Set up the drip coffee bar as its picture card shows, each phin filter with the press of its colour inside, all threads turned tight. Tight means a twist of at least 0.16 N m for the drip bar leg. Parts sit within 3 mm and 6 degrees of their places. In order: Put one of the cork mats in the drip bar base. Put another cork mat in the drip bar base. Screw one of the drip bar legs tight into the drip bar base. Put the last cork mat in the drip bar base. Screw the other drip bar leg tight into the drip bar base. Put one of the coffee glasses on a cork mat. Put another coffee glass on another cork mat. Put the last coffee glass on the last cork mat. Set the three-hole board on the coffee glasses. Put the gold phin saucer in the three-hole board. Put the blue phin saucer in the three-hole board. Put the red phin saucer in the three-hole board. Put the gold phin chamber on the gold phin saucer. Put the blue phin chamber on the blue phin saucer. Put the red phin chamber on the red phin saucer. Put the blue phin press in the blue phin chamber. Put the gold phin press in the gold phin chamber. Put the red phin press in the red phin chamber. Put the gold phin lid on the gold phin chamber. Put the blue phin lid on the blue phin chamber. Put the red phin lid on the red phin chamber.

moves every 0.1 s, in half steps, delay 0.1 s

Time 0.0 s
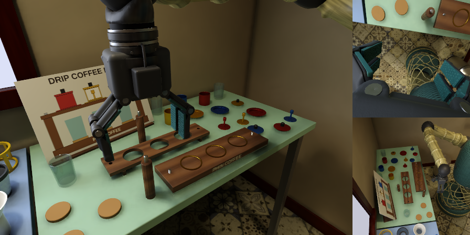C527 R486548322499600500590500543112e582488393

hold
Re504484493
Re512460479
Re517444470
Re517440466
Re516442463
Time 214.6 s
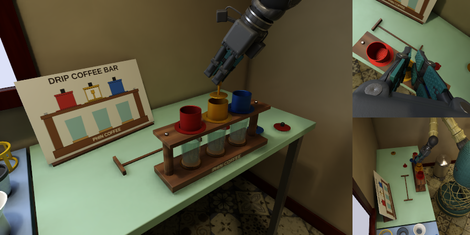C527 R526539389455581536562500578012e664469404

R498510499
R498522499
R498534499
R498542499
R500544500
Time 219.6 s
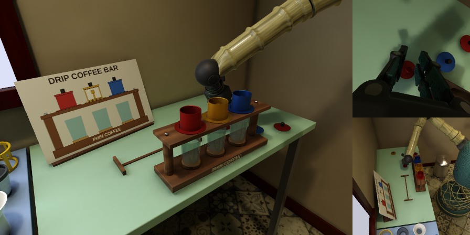C527 R547593440540582542573500432027e626482415

hold
R500498500500500500482
hold
hold
hold
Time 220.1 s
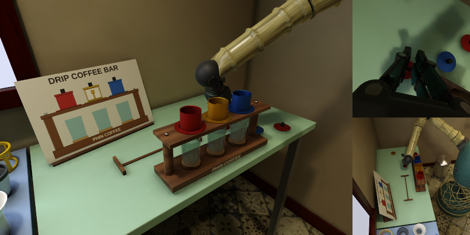C527 R547593440540582542573500432012e626483416

hold
hold
R498476499500496500506
R498448499500492500500
R497420496500484500500
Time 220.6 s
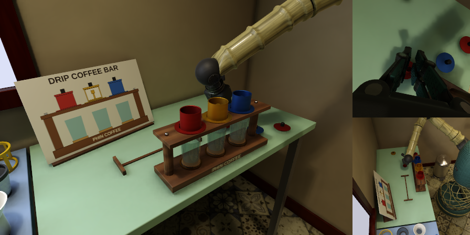C527 R547590440539582543574500433012e627482415

R495402493500472500500
R489394486500462500500
R486392480500458500500e559460471
R481398471501454498500e557468475
R475402465500450500500e557470475
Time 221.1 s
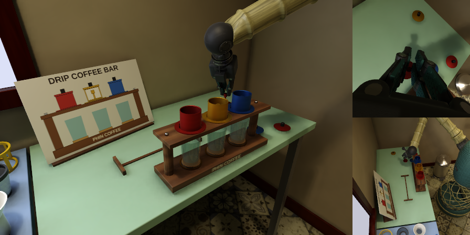C527 R545563436523582553591500459012e640470408

R470408456500446500500e553474475
R466412447500444500500
R459422439500442500500
R455428433498442499500
R451438427498442499500
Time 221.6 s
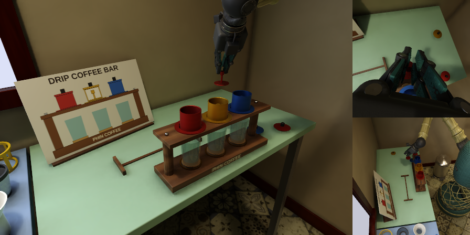C527 R535540422494581558599500510012e653464402

R448446421499440502500
R444460414499442502500
R443472412497444501500
R440488408497446501500
R440502408497450501500
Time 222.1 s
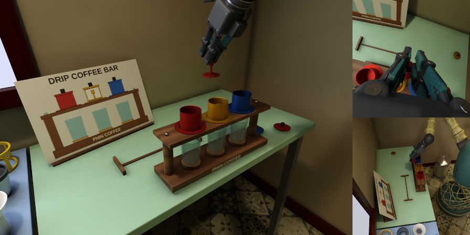C527 R522528402468581549583499555012e656462400

R439514407497454501500e458512517
R441524411497458501500e451514518
R450536424497466501500e453512515
R464542442499476502500e458512513
R480540468499486502500
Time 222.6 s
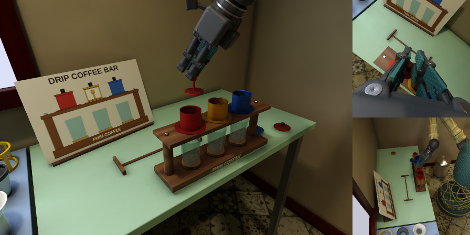C527 R507533378451581531553500585012e646464403

R493534488
R499518497
R499506497
R500502500
hold
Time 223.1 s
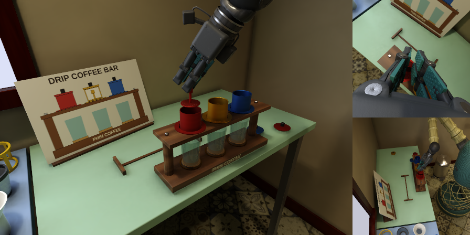C527 R505538375449581529550500587012e642466405

hold
hold
R498510499
R498522499
R500536500
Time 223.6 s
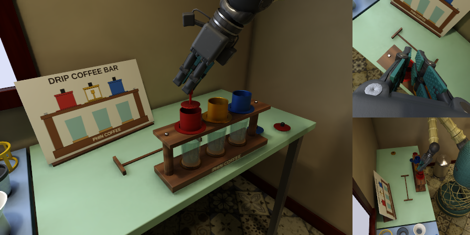C527 R505540375449581529550500587012e641466405

R500542500
R500544500
R501542498
R501536498
R501530498
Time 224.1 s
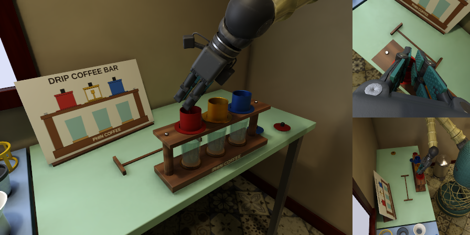C527 R505551375449581529550500587012e638469407

R501518498
R500508500500500500510
R500502500500500500503
hold
hold
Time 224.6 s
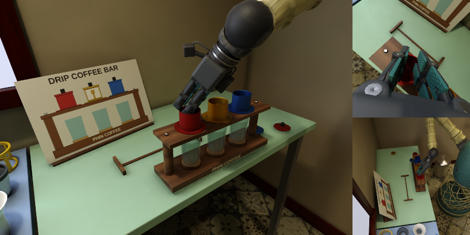C527 R505555375449581529550500587021e637470408

R501500498
hold
hold
hold
hold
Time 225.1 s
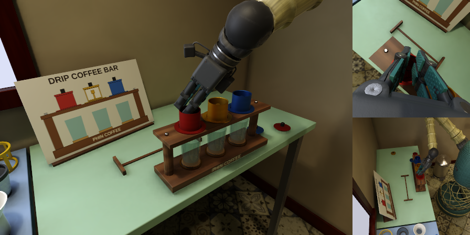C527 R505555375449581529550500587015e637470408

R501500498
R504500497
hold
R504498497
hold
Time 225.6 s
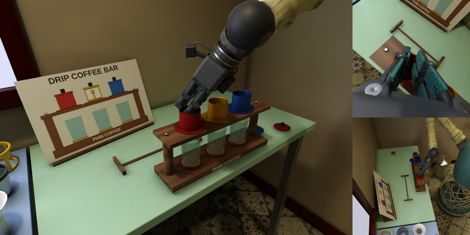C527 R506555375449581529550500587015e637470408

hold
R500500500
hold
hold
hold
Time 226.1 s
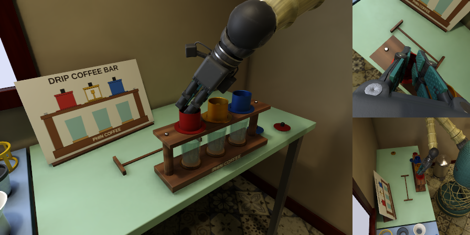C527 R506555374449581529550500587015e637470408

R501500498
R503500499
R503500499
hold
hold
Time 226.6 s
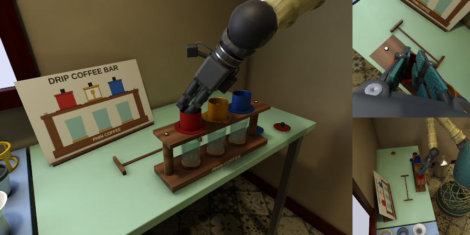C527 R506555374449581529550500587015e638470408

R501482498
R502464501
R505448512499502497500e525492494
R514444527497504496504e537498498
R528456556498506495500e555510505
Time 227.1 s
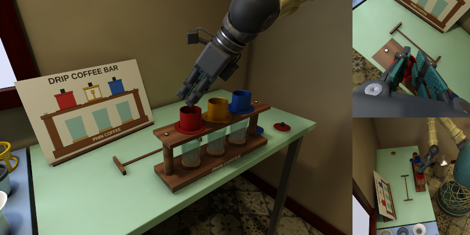C527 R507546376450582529551500586015e641468407

R542470581496506494507e568522511
R549484595495508491500e570530517
R552488599494510490504
R551490596494512490500
R549488595494514490504
